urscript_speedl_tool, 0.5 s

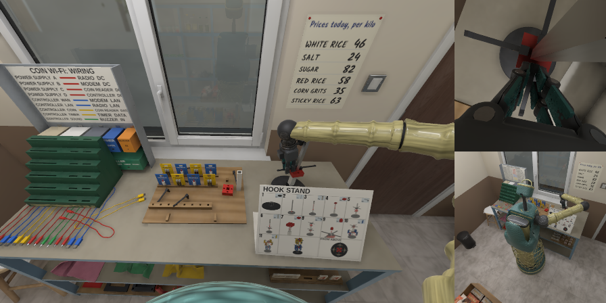R 307 589 591, 25 97 2, 18 -2 -98, 13. Base. Camera 773, 0 63 78, 100 0 0

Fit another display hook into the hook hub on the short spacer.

speedl(in_tool([0.000, 0.000, 0.001, 0.00, 0.00, 0.00]), a=5)
rq_move(198)
set_base([0.000, 0.000, 0.000])
